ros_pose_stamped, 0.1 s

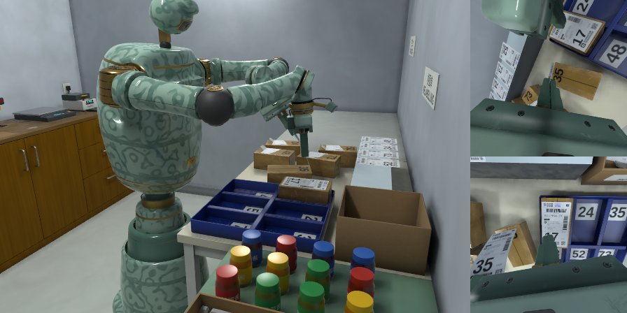R 557 -32 162, 9 2 -100, 25 -97 0, 0. L 496 79 197, 57 -5 -82, -80 -23 -55, 0. Base. Camera 753 -1065 475, -36 88 -30, 93 37 -2
right_pose: {position: {x: 0.5574, y: -0.0318, z: 0.1615}, orientation: {x: -0.991, y: -0.127, z: -0.047, w: 0.006}}
right_gripper: {position: 0.0000}
left_pose: {position: {x: 0.4957, y: 0.0795, z: 0.1973}, orientation: {x: -0.743, y: 0.597, z: -0.251, w: 0.168}}
left_gripper: {position: 0.0000}
base: {forward: 0.0000, left: 0.0000, turn_left: 0.000}

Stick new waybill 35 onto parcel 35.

right_pose: {position: {x: 0.5575, y: -0.0318, z: 0.1614}, orientation: {x: -0.991, y: -0.127, z: -0.047, w: 0.006}}
left_pose: {position: {x: 0.4902, y: 0.0783, z: 0.1785}, orientation: {x: -0.743, y: 0.597, z: -0.250, w: 0.168}}
base: {forward: -0.0001, left: 0.0001, turn_left: 0.000}
